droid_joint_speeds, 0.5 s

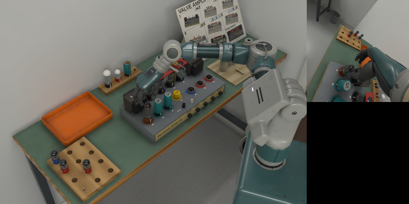R joints 98 84 -97 100 112 -56 -40, 501 -352 185, 7 0 -100, 67 74 5, 38, tips 15 20 124, 25 73 125, 5 72 125, -10 42 58, -22 41 53. Torso joints 673. Base. Camera 151 604 1175, 23 -67 -70, -95 -32 0

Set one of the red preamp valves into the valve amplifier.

[0.08, -0.15, 0.05, 0.26, -0.63, 0.07, 1.16, 0.56, 0.000, 0.000, 0.000, 0.000, 0.000, 0.000, 0.000, 0.000, 0.000, 0.000, -0.002, 0.010, 0.001, -0.003, 0.009, 0.000, 0.000, 0.000, 0.000]
